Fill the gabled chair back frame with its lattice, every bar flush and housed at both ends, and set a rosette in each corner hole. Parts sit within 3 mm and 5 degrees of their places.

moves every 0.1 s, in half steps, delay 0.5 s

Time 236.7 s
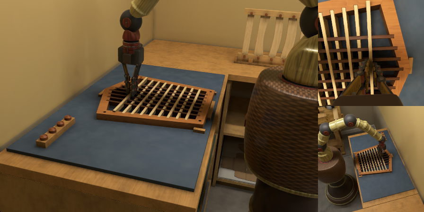C525 R477618543501600501404501527009e546472518

hold
hold
hold
hold
R504494499
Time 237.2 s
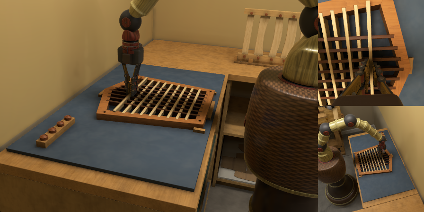C525 R477618543501600500404501527013e546472519

R504484499
R514480498
R532486494
R537500492
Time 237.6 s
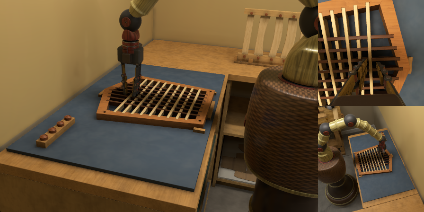C525 R477618543501600500404501527032e546472519

R523512495
R506512500
hold
R500494500
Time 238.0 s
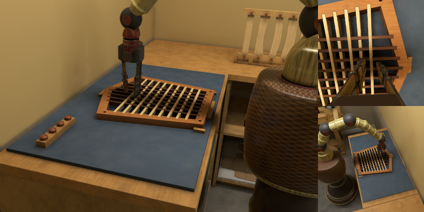C525 R480615542501600501404501527033e548469518

R499482498
R489466487
R472452471
R450456447
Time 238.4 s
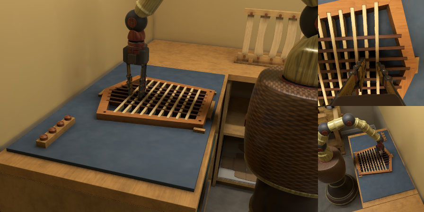C525 R482617542501600500404501527033e548469518

R428472424
R415490410
R410498407
R410496407
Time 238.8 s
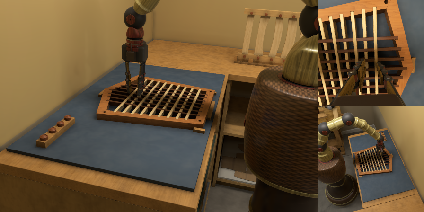C525 R480612539501600501404501527033e549467515

R412496406
R412496406
R410496407
R412496408
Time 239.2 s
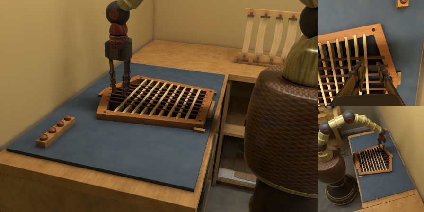C525 R463609522502600501404502527033e541471506

R416496413
R433496427
R453496450
R475496474
